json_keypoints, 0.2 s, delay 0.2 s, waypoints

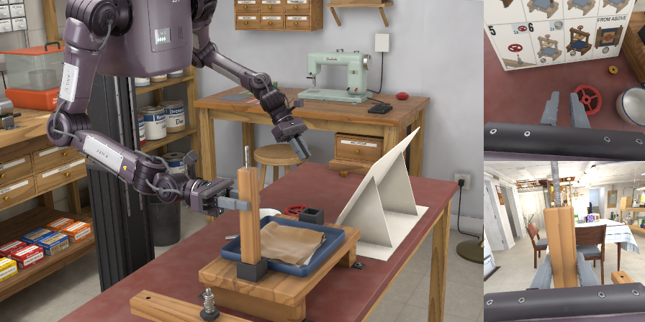R 553 -296 989, 100 -1 0, -1 -100 0, 34. L 384 329 900, 63 -16 -76, -25 -97 0, 16. Base. Camera 1200 -1359 1476, -50 81 -30, 85 52 -4
{"right": {"points": [432.6, -295.4, 988.9, 552.7, -269.3, 989.0, 552.4, -323.0, 989.0]}, "left": {"points": [309.2, 347.9, 991.2, 379.8, 311.1, 899.6, 388.7, 346.1, 899.5]}, "base": [0.0, 0.0, 0.000]}

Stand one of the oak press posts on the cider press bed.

{"right": {"points": [431.9, -295.3, 979.8, 551.9, -286.3, 979.1, 551.8, -306.3, 979.2]}, "left": {"points": [309.3, 347.8, 991.8, 379.5, 310.9, 899.9, 388.4, 345.8, 899.8]}, "base": [0.2, -0.7, -0.001]}
